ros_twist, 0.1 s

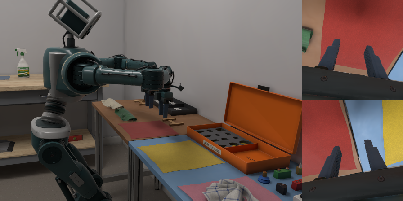R 442 -196 124, 0 0 -100, -2 -100 0, 44. L 444 -6 125, 1 0 -100, -1 -100 0, 45. Base. Camera -179 -1504 526, 38 90 -23, 92 -38 3

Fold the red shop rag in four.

right_twist: {linear: {x: 0.124, y: 0.093, z: -0.043}, angular: {x: 0.03, y: 0.01, z: 0.00}}
right_gripper: {position: 0.044}
left_twist: {linear: {x: 0.123, y: 0.091, z: -0.039}, angular: {x: 0.00, y: 0.00, z: 0.00}}
left_gripper: {position: 0.045}
cmd_vel: {linear: {x: 0.000, y: 0.000}, angular: {z: 0.00}}
